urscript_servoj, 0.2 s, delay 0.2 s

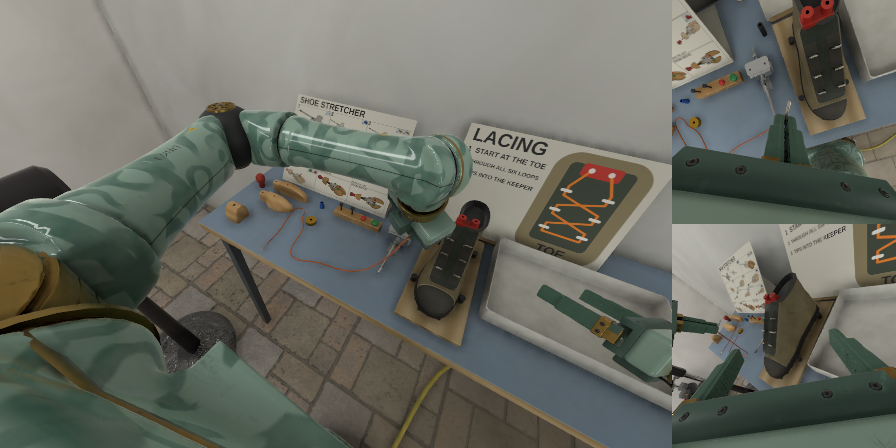R joints 47 66 -57 120 79 -22 23, 500 -170 205, 58 72 -38, 61 -69 -38, 110. L joints 92 30 -86 115 99 -112 88, 488 91 215, 41 2 -91, -48 -84 -24, 3. Torso joints 336. Base. Camera 135 43 573, 58 37 -72, 54 -84 0
servoj([0.8131, 1.1596, -0.9967, 2.0996, 1.3805, -0.3829, 0.3958]) # right
rq_move(0) # right
servoj([1.6044, 0.5171, -1.5041, 2.0046, 1.7287, -1.9611, 1.5414]) # left
rq_move(248) # left
set_torso([0.336])
set_base([0.000, 0.000, 0.0000])

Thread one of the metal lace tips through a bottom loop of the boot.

servoj([0.8136, 1.1597, -0.9972, 2.0996, 1.3826, -0.3823, 0.3937]) # right
servoj([1.5235, 0.4314, -1.5826, 1.9808, 1.4908, -1.9099, 2.1737]) # left
rq_move(255) # left
set_base([0.000, 0.000, 0.0003])
